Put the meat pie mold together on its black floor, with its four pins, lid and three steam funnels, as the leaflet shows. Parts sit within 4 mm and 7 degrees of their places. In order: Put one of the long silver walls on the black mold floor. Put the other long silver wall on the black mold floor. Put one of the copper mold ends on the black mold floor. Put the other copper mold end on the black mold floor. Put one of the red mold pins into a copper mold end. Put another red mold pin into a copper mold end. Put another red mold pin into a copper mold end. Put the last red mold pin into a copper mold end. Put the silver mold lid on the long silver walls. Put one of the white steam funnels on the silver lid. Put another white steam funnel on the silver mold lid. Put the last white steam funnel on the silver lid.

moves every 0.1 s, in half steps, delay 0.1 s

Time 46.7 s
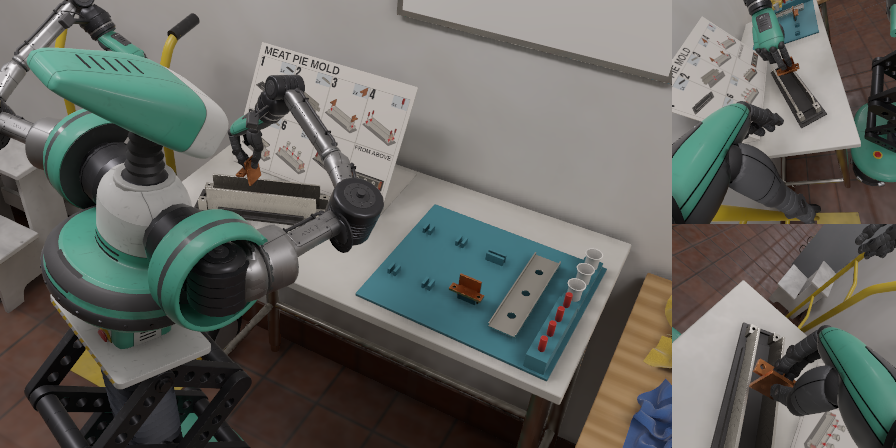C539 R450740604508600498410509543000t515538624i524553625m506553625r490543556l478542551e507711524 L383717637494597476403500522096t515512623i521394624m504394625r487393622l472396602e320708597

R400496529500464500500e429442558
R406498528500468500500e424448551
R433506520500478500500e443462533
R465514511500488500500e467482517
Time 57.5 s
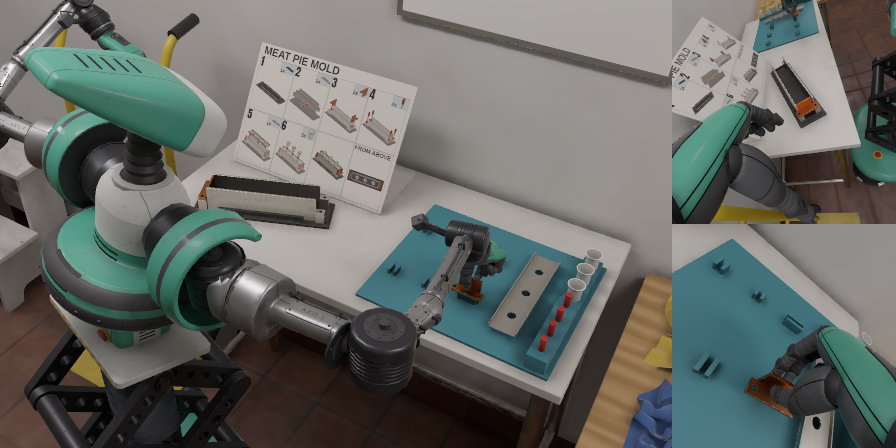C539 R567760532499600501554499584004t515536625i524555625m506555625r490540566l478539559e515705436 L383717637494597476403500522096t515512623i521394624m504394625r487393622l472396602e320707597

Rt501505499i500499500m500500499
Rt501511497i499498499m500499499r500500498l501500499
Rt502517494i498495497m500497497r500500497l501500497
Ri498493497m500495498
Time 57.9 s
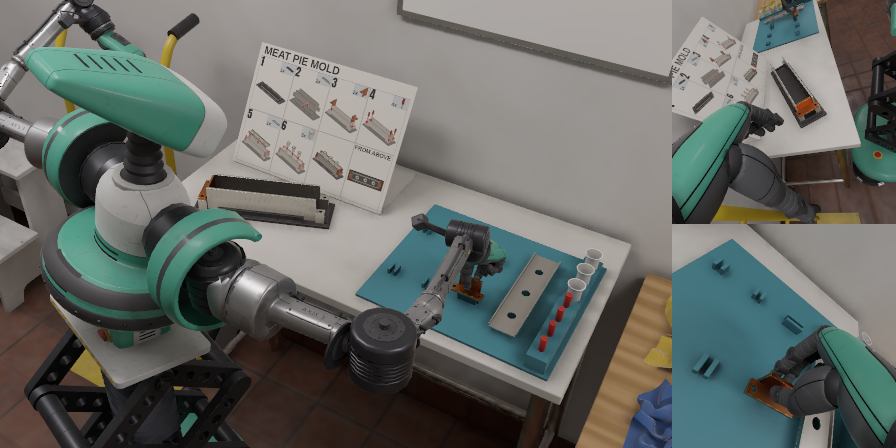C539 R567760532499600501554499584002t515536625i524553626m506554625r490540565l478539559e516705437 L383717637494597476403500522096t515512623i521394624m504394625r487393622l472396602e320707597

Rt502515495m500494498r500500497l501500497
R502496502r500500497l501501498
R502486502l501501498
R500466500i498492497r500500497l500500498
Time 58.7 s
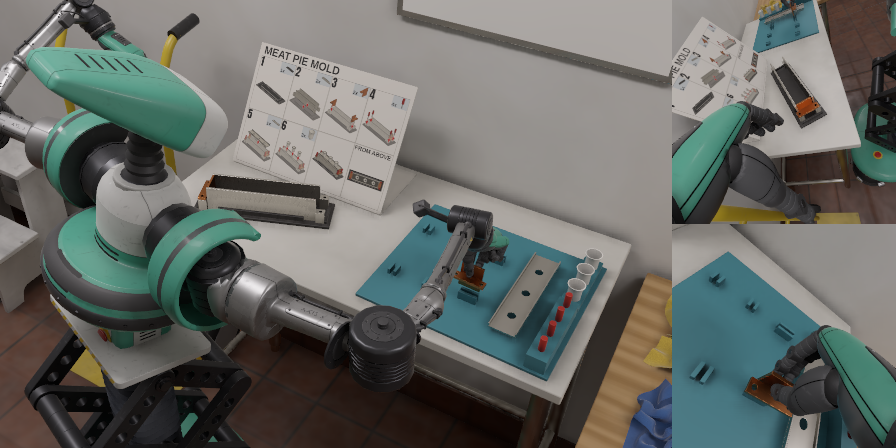C539 R566750533499600501553499585000t515538624i523553626m506554625r491540559l479540553e515703436 L383717637494597476403500522096t515512623i521394624m504394625r487393622l472396602e320708597

R470452527502478500500r499501499l500501499
R461472534502472502500
R453488540502466502500
R452496542502464502500t501514495r500501499l500501499
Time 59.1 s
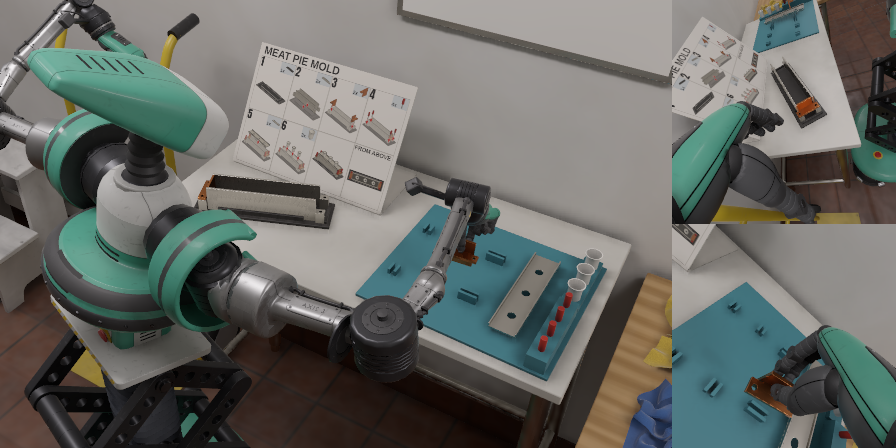C539 R561740537499600502542498591000t515538624i523553626m506553625r490541557l479540552e517701439 L383717637494597476403500522096t515512623i521394624m504394625r487393622l472396602e320708598

R452498544502464502500
R450498545502462502500
R450498545502462502500
R450498543504464502500e513496531
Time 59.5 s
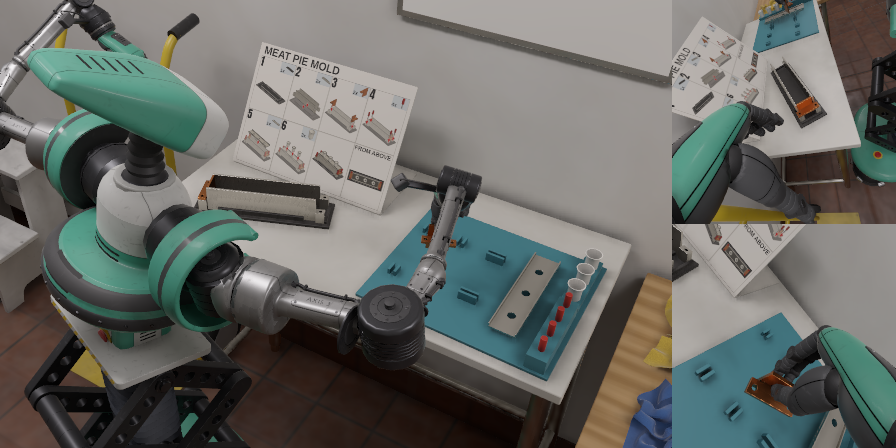C539 R549740548497600503512497599000t515538624i523553626m506553625r490542556l478542551e520701444 L383717637494597476403500522096t515512623i521394624m504394625r487393622l472396602e320708598

R450498545504464502500e513492537
R450498545502462500500
R450498545502462500500
R450498545504464502500
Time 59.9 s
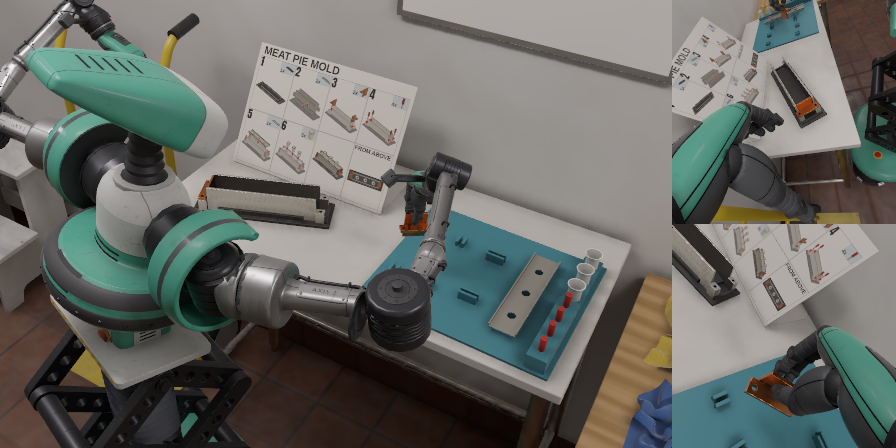C539 R538740557496600504484496599000t515538624i523553626m506553625r490542556l478542551e523700453 L383717637494597476403500522096t515512623i521394624m504394625r487393622l472396602e320708597

R450498543502464502500
R450498545502462502500
R450498545502462502500e509502559
R450498545504464502500e505496556
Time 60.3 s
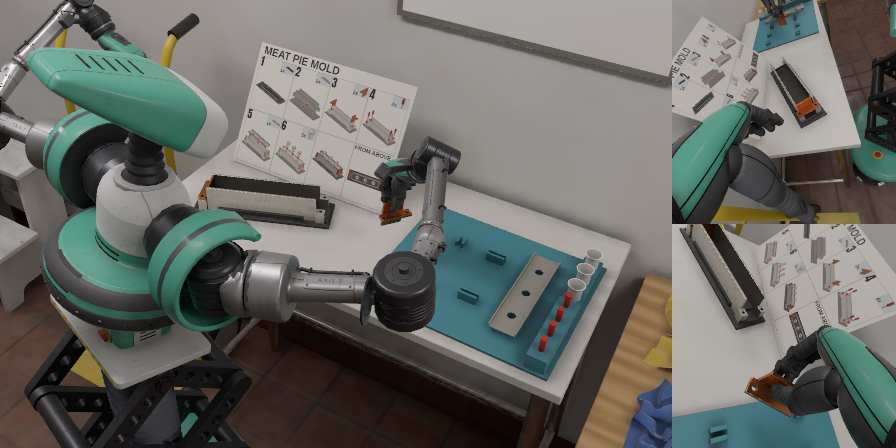C539 R527739567494600504457494590000t515538624i523553626m506553625r490542556l478542551e525701464 L383717637494597476403500522096t515512623i521394624m504394625r487393622l472396602e320708597

R450498545504464502500e503502560
R450498545504464502500e502506564
R450500543502464502500e498508568
R450496545502464500500e494504571
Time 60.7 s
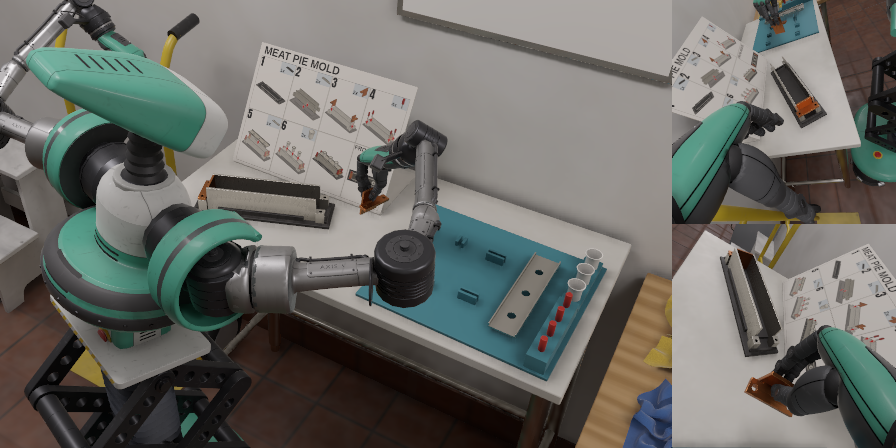C539 R516740577491600505434491575000t515538624i523553626m506553625r490542556l478542551e526701477 L383717637494597476403500522096t515512623i521394624m504394625r487393622l472396602e320708597

R450496545502462500500e488502573
R448500543502462502500e485504576
R450496545504464502500
R450500545504464500500
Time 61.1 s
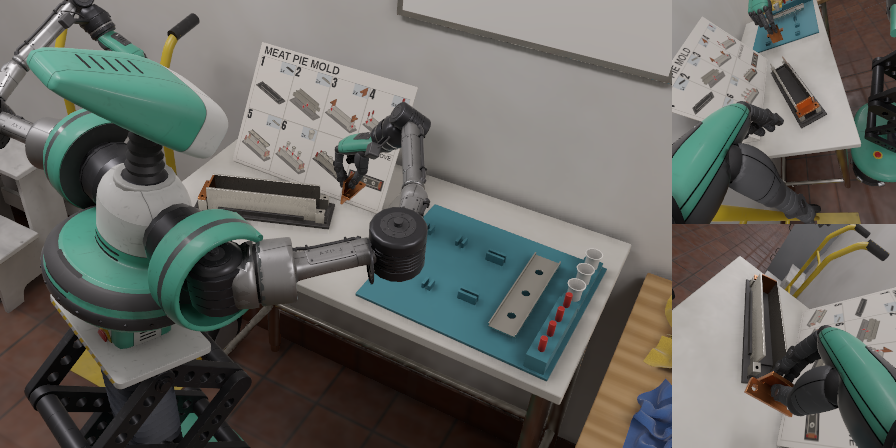C539 R505739587490599503416489553000t515538624i523553626m506553625r490542556l478542551e524702493 L383717637494597476403500522096t515512623i521394624m504394625r487393622l472396602e320708597

R450498545502464500500
R450498543502464500500
R455500538502468500500
R468508525502478500500
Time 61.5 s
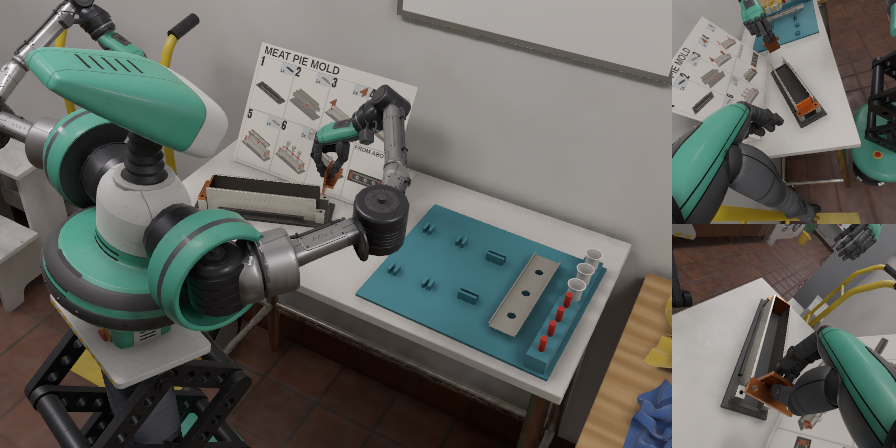C539 R494739596489599502405488528000t515538624i523553626m506553625r490542556l478542551e517703510 L383717637494597476403500522096t515512623i521394624m504394625r487393622l472396602e320707597

R483514514502488500500e484500525
R496510504
R500502500
hold
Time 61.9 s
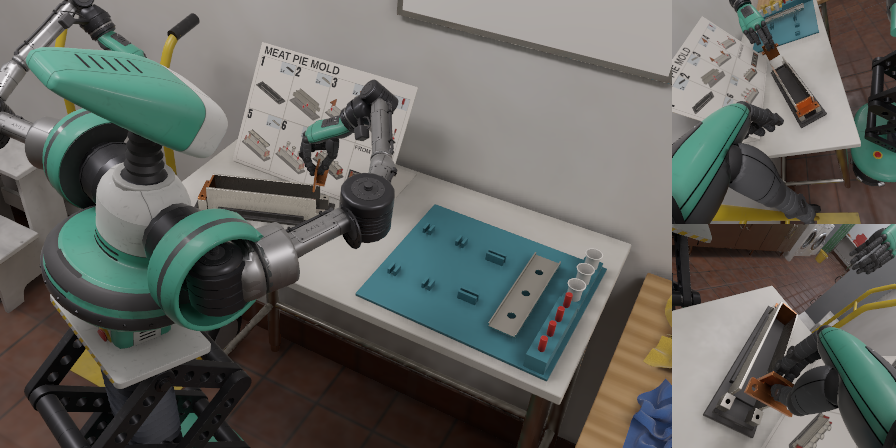C539 R490742600488599502402488517000t515538624i523553626m506553625r490542556l478542551e513704517 L383717637494597476403500522096t515512623i521394624m504394625r487393622l472396602e320708597

hold
R502502500493502507500
R506506501487502513500
R508508503485502515500
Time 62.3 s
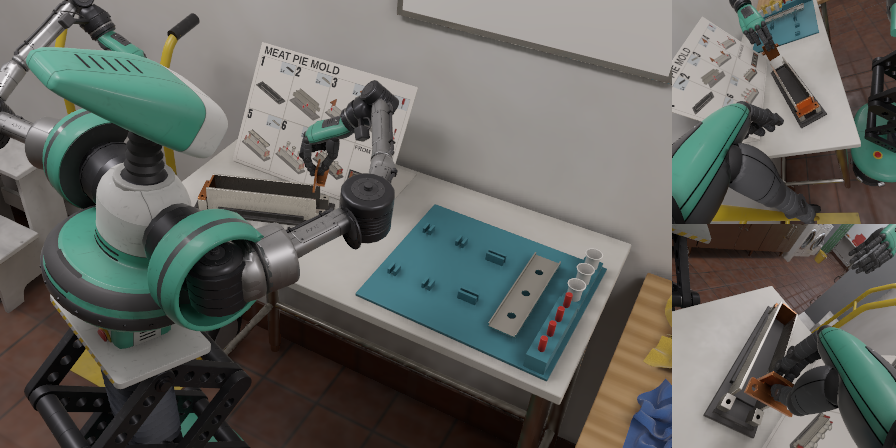C539 R490742600486599500402487518000t515538624i523553626m506553625r490542556l478542551e513704518 L383717637494597476403500522096t515512623i521394624m504394625r487393622l472396602e320708597

R508508501485504515500
R504512500491502509500
R500512500
R501508506500500500500i499493497m500493496r500501500
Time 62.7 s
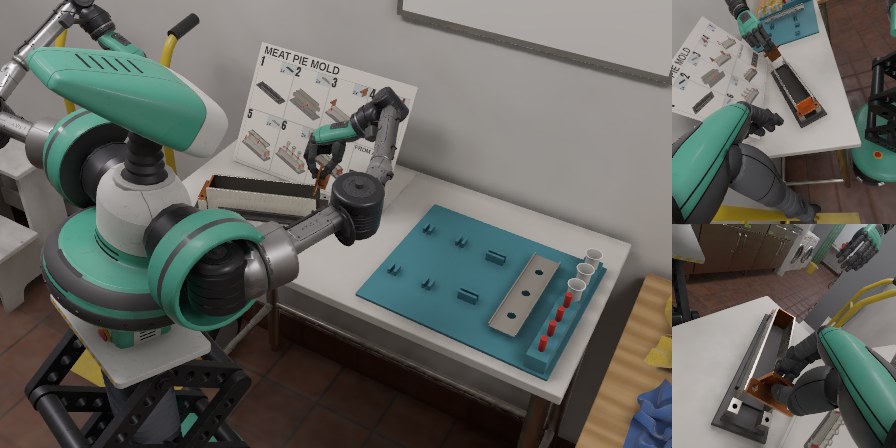C539 R491744600476597491405479521000t515538624i523553626m506553625r490542556l478542551e509707523 L383717637494597476403500522096t515512623i521394624m504394625r487393622l472396602e320708597

R501504510
R500506502508500497500
R499510492518500496500
R501510486522500496500
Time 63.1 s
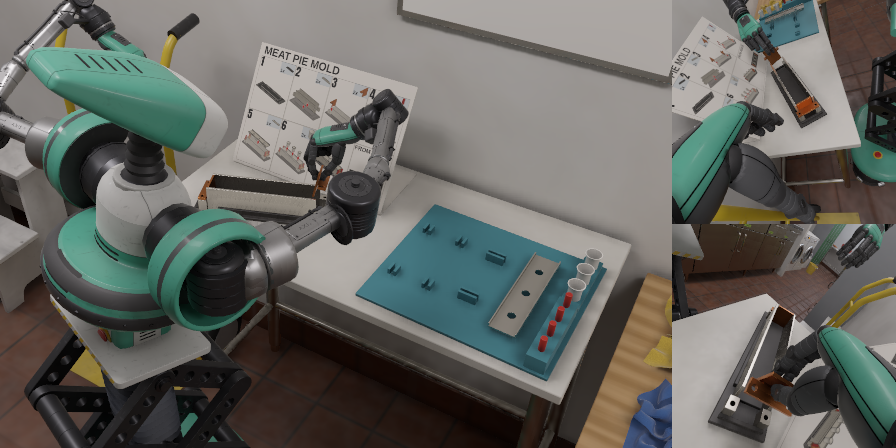C539 R491746602477597493404479520000t515538624i524553625m507553625r490543556l478542551e508708523 L383717637494597476403500522096t515512623i521394624m504394625r487393622l472396602e320708597

R499508486520500496500
R497504490512502499500e521502470
hold
R500498500
